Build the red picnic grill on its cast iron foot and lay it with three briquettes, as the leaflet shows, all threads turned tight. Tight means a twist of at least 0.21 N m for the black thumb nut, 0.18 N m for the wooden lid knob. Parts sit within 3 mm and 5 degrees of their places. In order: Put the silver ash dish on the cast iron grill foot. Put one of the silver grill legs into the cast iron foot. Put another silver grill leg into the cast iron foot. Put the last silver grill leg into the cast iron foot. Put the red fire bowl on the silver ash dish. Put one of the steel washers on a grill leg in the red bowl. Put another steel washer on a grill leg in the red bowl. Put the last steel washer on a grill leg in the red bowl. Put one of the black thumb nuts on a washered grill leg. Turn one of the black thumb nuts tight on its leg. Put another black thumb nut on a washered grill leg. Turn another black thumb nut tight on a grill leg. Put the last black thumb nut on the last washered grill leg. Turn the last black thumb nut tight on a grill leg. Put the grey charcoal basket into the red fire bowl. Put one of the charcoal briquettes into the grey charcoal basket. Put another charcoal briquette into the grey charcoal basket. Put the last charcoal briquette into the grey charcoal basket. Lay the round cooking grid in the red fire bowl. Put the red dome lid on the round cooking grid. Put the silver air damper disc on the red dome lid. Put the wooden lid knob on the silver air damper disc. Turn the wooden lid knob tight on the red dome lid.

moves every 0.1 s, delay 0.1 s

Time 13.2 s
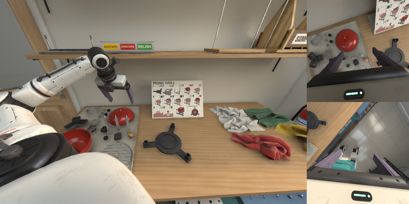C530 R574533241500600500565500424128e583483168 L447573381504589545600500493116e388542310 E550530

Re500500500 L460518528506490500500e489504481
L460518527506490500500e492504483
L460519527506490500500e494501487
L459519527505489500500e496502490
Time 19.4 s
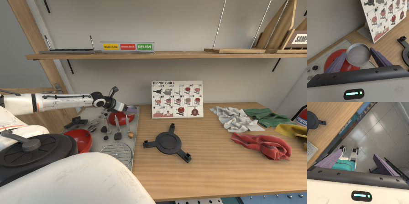C530 R574533241500600500565500424128e583483168 L460603400544564563582500442099e385534304 E550530

L546501467500516500500
L546501466500516500500
L546500466499517500500
L546500466499517500500
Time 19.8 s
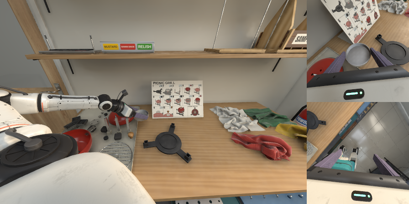C530 R574533241500600500565500424128e583483168 L481603386558564549564500424099e387535308 E550530

L545501465500517500500e508506515
L545501465500517499500e512508518
L544502466500517499500e515506521
L541509468500517500500e518508523
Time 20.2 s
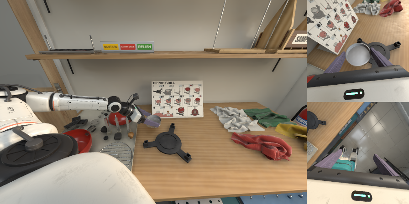C530 R574533241500600500565500424128e583483168 L504603369571564530539500408099e393537317 E550530

L537517471500518500500
L529527476500518500500
L522533483500516500500
L513530489500512500500
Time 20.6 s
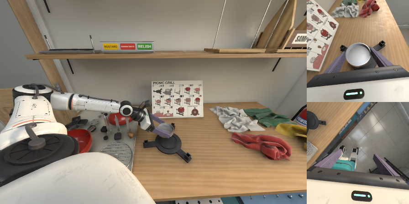C530 R574533241500600500565500424128e583483168 L517612359575565512516499401099e402541328 E550530

L506522495500508500500
L501511498
L500503500501501500500
hold
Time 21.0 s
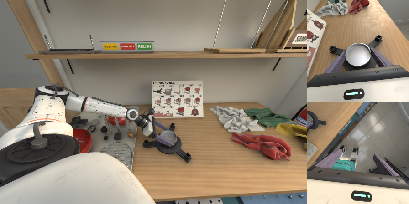C530 R574533241500600500565500424128e583483168 L520620357576564504506499400099e405543330 E550530

hold
hold
L500502499
L501504498499500499500
L502505499499500498500
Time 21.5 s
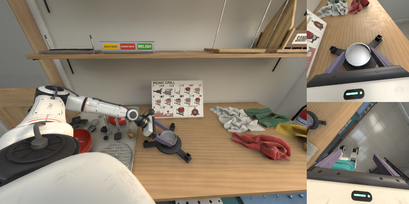C530 R574533241500600500565500424128e583483168 L520621356577564504506500400099e406543331 E550530

L501505500
L500505500
L499506500
L499506500
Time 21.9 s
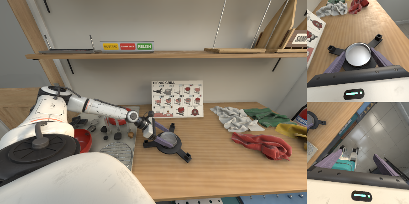C530 R574533241500600500565500424128e583483168 L520623356578563504506499400099e407544331 E550530

L500504500
L500502500
hold
hold
